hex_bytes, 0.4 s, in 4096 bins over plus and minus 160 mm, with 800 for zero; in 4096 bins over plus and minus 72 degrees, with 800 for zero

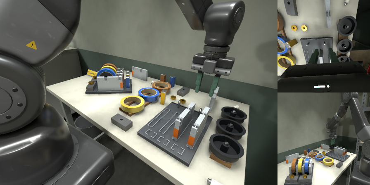R 235 205 409, 0 100 0, 79 0 -61, 36. Base. Camera 331, 0 46 89, 100 -1 0

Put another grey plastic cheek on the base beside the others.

C568DC8A48047F67D5AD2800800800
